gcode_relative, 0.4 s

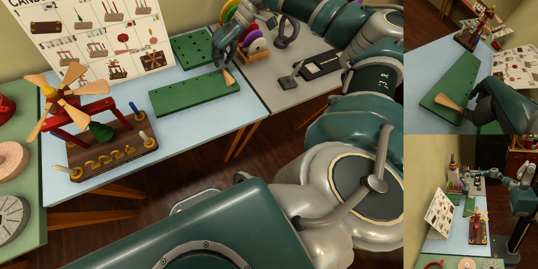R 533 -297 889, -1 1 -100, 3 100 1, 11, tips 15 29 124, 16 65 126, 6 43 74, -10 40 66, -21 39 59. Base. Camera 109 -30 1323, 38 -16 -91, -40 -92 0

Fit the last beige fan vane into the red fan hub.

G91 G1 X1.1 Y-5.0 Z-5.5 A-0.1 B0.2 C0.2 S10.6
